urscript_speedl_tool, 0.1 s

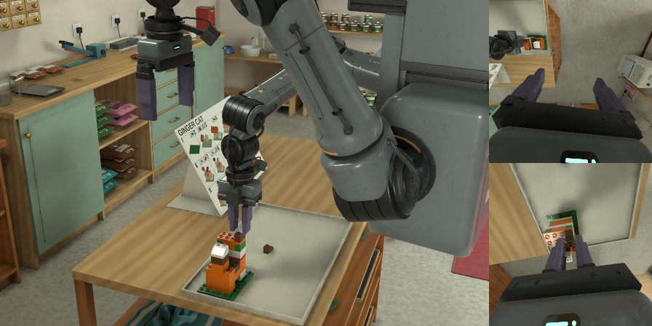R -8 673 1226, 0 100 0, 91 0 -41, 22. L -136 298 991, 0 100 0, -53 0 -85, 94. Base. Camera 831, 0 38 92, 100 0 0

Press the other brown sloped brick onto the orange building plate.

speedl(in_tool([0.158, 0.011, -0.038, 0.01, 0.00, 0.12]), a=5) # right
rq_move(194) # right
speedl(in_tool([0.000, 0.000, 0.000, 0.00, 0.00, 0.00]), a=5) # left
rq_move(0) # left
set_base([0.000, 0.000, 0.00])
